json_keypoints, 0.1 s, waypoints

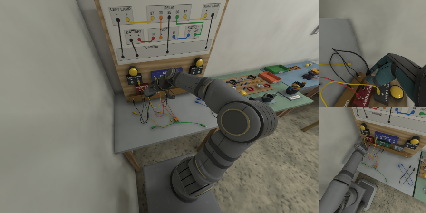R 495 76 234, 54 0 -84, 0 100 0, 2, tips 13 28 104, 13 47 105, 6 38 53. Base. Head -15 48. Camera 15 138 669, 65 -17 -74, -26 -97 0
{"arm": {"points": [429.3, 76.2, 334.3, 494.5, 64.9, 233.6, 494.6, 87.0, 233.6], "thumb": [13.0, 28.0, 104.1], "index": [13.4, 47.5, 105.1], "middle": [5.7, 38.0, 52.9]}, "base": [0.0, 0.0, 0.000], "head": [-0.260, 0.839]}

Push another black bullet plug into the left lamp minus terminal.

{"arm": {"points": [473.2, 127.1, 340.7, 543.8, 117.1, 243.7, 543.8, 137.1, 243.7], "thumb": [14.0, 39.3, 100.5], "index": [15.5, 37.1, 101.1], "middle": [5.6, 37.5, 53.1]}, "base": [-0.2, 0.5, 0.000], "head": [-0.247, 0.834]}
